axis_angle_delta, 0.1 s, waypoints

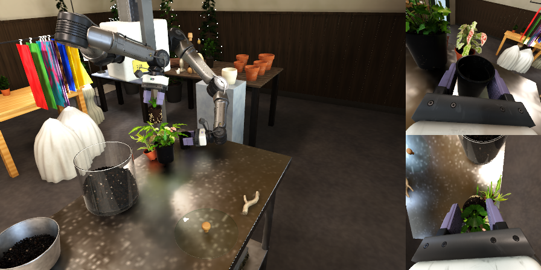R 395 -232 320, 15 -39 -91, -93 -36 0, 49. L 372 -35 52, -77 -63 -9, -63 78 0, 60. Base. Camera 1258 -876 711, -60 65 -47, 75 67 -2

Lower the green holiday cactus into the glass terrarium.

right position: 1.1 -7.9 0.7; rotation: -0.18 0.03 -0.98 3.1; gripper: 4.7
left position: 0.0 -0.1 0.0; rotation: -0.08 -0.19 0.98 0.3; gripper: 5.8
base: 0.0 0.0 0.1
